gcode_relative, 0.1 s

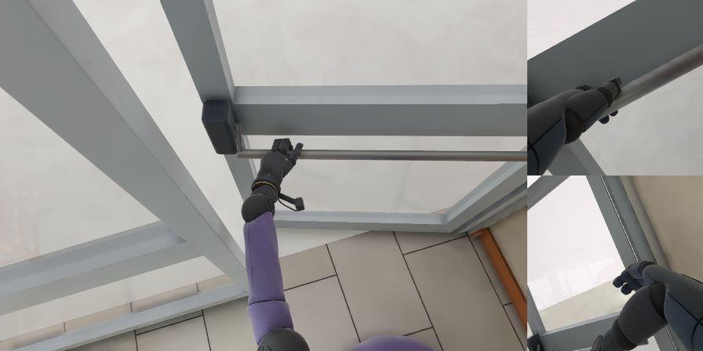R 426 -108 1337, -10 96 -27, 92 19 35, 83, tips 17 -11 104, 26 92 107, 7 92 107. L 404 686 975, 46 -5 -89, -79 -47 -39, 0, tips 60 -81 65, 26 -79 102, 7 -79 102. Camera 64 477 1894, 29 25 -93, 49 -87 -8

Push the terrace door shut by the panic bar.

T2 G91 G1 X0.4 Y-0.6 Z-1.3 A0.1 B0.0 C0.3 S0.0
